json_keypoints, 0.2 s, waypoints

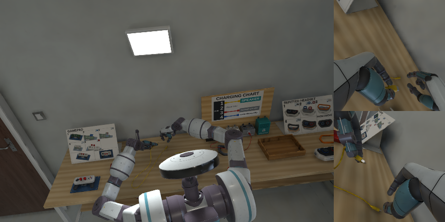R 933 -12 895, 9 10 -99, 69 71 13, 9, tips 21 37 153, 23 80 155, 9 54 93. L 839 92 955, 16 -90 -41, -54 -43 72, 2, tips 21 -43 153, 25 -74 155, 9 -56 79. Base. Camera -487 144 2186, 81 -11 -57, -22 -97 -12
{"right": {"points": [922.7, -24.5, 1014.0, 923.1, -22.5, 893.2, 943.1, -1.7, 897.1], "thumb": [21.1, 37.3, 153.0], "index": [23.3, 79.6, 154.7], "middle": [8.8, 53.9, 92.7]}, "left": {"points": [819.6, 199.7, 1004.4, 833.4, 87.4, 963.0, 845.1, 96.7, 947.4], "thumb": [20.6, -42.8, 152.7], "index": [25.3, -73.6, 154.7], "middle": [8.6, -56.0, 78.5]}, "base": [0.0, 0.0, 0.000]}

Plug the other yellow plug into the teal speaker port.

{"right": {"points": [946.4, -22.4, 998.9, 937.8, -30.7, 878.6, 957.4, -8.4, 879.3], "thumb": [21.1, 36.2, 153.0], "index": [23.5, 79.1, 154.7]}, "left": {"points": [819.6, 200.1, 1004.4, 833.9, 88.1, 962.5, 844.7, 96.7, 948.1], "thumb": [25.3, -62.7, 145.6], "index": [27.9, -53.1, 146.8], "middle": [8.7, -56.0, 78.4]}, "base": [-0.1, -0.2, 0.000]}
